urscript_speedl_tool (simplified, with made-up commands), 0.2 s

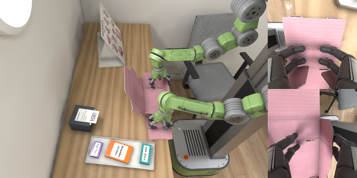R 221 943 789, 23 97 1, 97 -23 4, 77, tips 18 -47 147, 18 46 147, -18 47 147, -18 -46 147. L 194 976 507, 0 100 0, -100 0 -5, 34, tips 18 25 131, 18 -25 130, -18 -24 130, -18 25 130. Base. Camera 976, 4 79 62, 100 -5 0

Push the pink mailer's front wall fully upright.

right: speedl(in_tool([-0.005, -0.021, 0.035, 0.00, 0.00, 0.00]), a=5)
right: rq_move(101)
right: set_thumb([0.000, 0.000, 0.000])
right: set_index([0.000, 0.000, 0.000])
right: set_middle([0.000, 0.000, 0.000])
right: set_ring([0.000, 0.000, 0.000])
left: speedl(in_tool([0.000, 0.006, -0.061, 0.00, 0.00, 0.00]), a=5)
left: rq_move(173)
left: set_thumb([0.000, 0.022, 0.001])
left: set_index([0.000, -0.024, 0.001])
left: set_middle([0.000, -0.028, 0.003])
left: set_ring([0.000, 0.026, 0.001])
set_base([0.000, 0.000, 0.00])
